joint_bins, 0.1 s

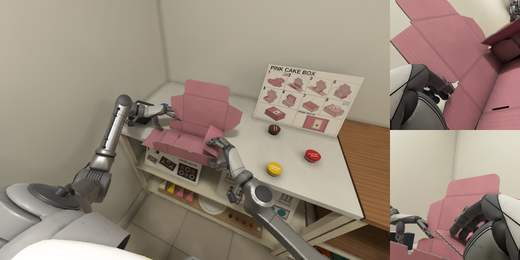R joints 23 23 -58 103 -61 -10 120, 502 139 943, 25 84 -47, 62 23 75, 61, tips 12 12 134, 25 88 135, 6 91 135, -11 89 131. L joints 17 35 20 94 87 -81 -50, 623 404 907, 29 -42 -86, -54 67 -51, 104, tips 9 9 133, 25 -111 135, 6 -113 136, -11 -113 131. Torso joints 729. Base. Head 25 43. Camera 126 35 1433, 66 30 -68, 42 -91 0

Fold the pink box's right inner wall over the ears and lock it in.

133 131 124 128 133 129 129 147 128 128 128 128 128 128 128 128 128 128 129 128 128 128 128 128 128 128 128 244 128 128 128 128 128 127 128 128 128 128 128 128 128 128 128 128 128 128
